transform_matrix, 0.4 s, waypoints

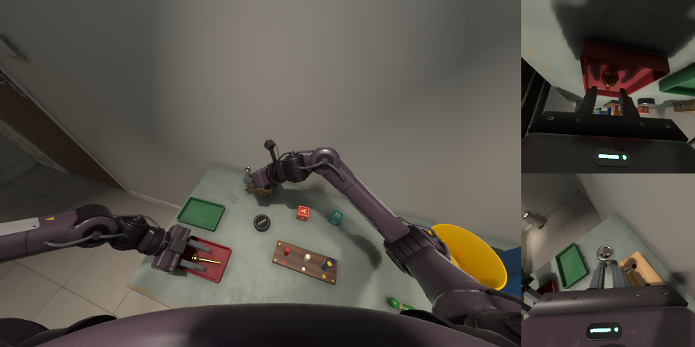R 522 38 108, 34 67 -66, 69 -65 -30, 12. L 278 173 35, -11 -70 -70, 99 -16 0, 40. Base. Camera 133 0 600, 65 -1 -76, -1 -100 0
right matrix: 0.633 0.694 0.344 0.522 0.352 -0.654 0.670 0.038 0.690 -0.303 -0.658 0.108; gripper: 0.012
left matrix: 0.110 0.987 -0.114 0.278 0.694 -0.158 -0.703 0.173 -0.712 -0.002 -0.702 0.035; gripper: 0.040
base: 0.000 0.000 0.000

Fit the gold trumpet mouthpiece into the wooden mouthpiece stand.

right matrix: 0.632 0.694 0.345 0.522 0.352 -0.653 0.671 0.038 0.691 -0.303 -0.657 0.109; gripper: 0.000
left matrix: 0.107 0.988 -0.111 0.278 0.694 -0.154 -0.703 0.171 -0.712 -0.002 -0.702 0.023
